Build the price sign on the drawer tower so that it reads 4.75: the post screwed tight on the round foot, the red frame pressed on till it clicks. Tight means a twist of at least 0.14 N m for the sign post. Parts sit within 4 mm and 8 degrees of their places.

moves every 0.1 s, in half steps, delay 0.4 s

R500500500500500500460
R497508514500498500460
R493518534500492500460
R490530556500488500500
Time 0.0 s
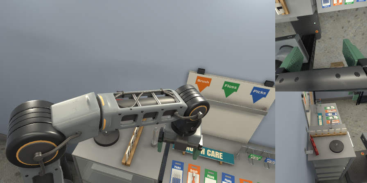C539 R535628344501600500597499478094e456572315

R488540575500484500460
R486544584500484500460
R486546587500482500500
R484546586501482501500
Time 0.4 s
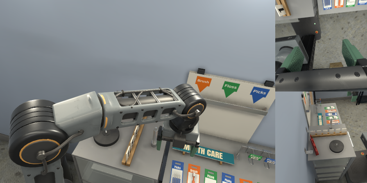C539 R534630348501600500598499480091e456572315

R486546584501482501500
R487546586500482500500
R486548584500482500500
R486546579501484501500
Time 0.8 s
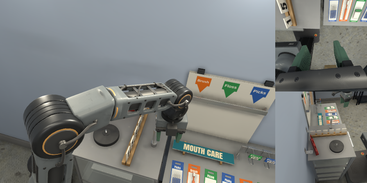C539 R531640367501600499600499494051e461573320

R488544569503486500500
R491538552503490500500
R495532535500494500500
R496520520500496500500
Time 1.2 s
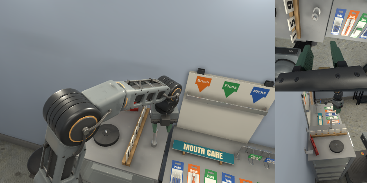C539 R528650385500600499600500507042e468576330

R500510508
R500502500
hold
hold
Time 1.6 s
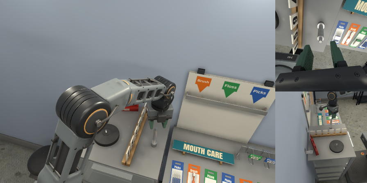C539 R526657395500600499599500514042e472580337

R499514501
R500538503501500499500
R500556503
R499562501
R499558501
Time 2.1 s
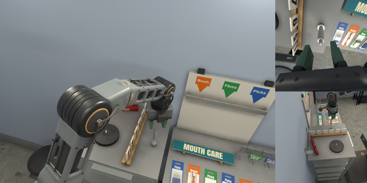C539 R526659396500600500599500515042e472580338

R500548500
R500532500
R500512500
R500502500
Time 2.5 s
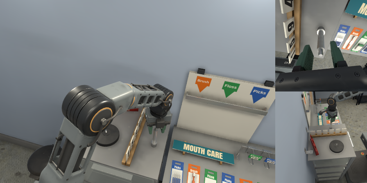C539 R526669397500600500599500515042e474582341

R500500500500500500460
R500500500500500500460
R500500500500500500460
hold
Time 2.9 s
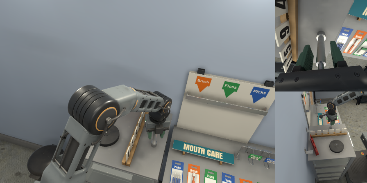C539 R526676397500600500599500515042e476584343

hold
R500500500500500500465
hold
hold
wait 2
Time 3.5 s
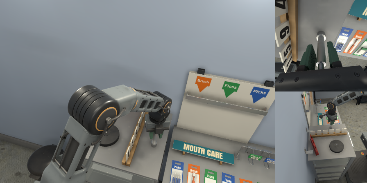C539 R526676397500600500599499515025e476584343

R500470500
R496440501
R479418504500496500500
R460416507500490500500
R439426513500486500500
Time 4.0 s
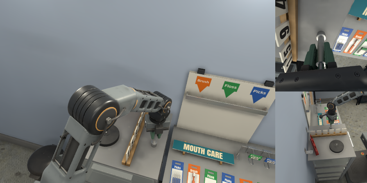C539 R526676397501600500599499515017e476584343

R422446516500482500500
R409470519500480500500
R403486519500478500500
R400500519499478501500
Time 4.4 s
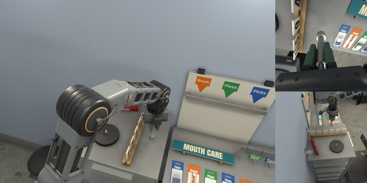C539 R522661397501600500598499518017e470580338

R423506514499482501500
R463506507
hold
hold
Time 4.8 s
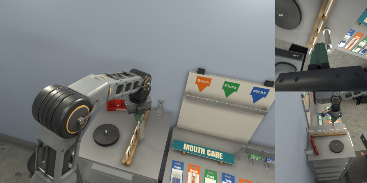C539 R503653401501600501595498532000e461576333

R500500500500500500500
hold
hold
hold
